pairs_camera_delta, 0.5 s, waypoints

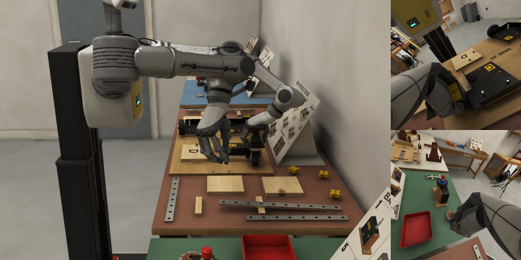R 76 74 1117, 30 92 26, -64 39 -66, 0, tips 18 45 134, 26 55 136, 6 56 134, -11 55 131. L 231 51 1647, 0 88 47, 100 1 -1, 37, tips 14 -22 133, 24 -80 135, 7 -71 135, -11 -76 131. Base. Camera 1508, -2 -95 -33

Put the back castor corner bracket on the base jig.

R: position x=+0 y=+0 z=+0 thumb thumb_x=+0 thumb_y=+1 thumb_z=-1 index index_x=-1 index_y=-2 index_z=-1 ring ring_x=+0 ring_y=-1 ring_z=+0 | L: position x=-4 y=-4 z=-1 rotation rx=+0.6 ry=+0.3 rz=+0.1 grip=-15 thumb thumb_x=+1 thumb_y=-28 thumb_z=-7 index index_x=+0 index_y=+13 index_z=-3 middle middle_x=-1 middle_y=+9 middle_z=-3 ring ring_x=+0 ring_y=+3 ring_z=-1 | base forward=+0 left=+0 turn_left=+0.0
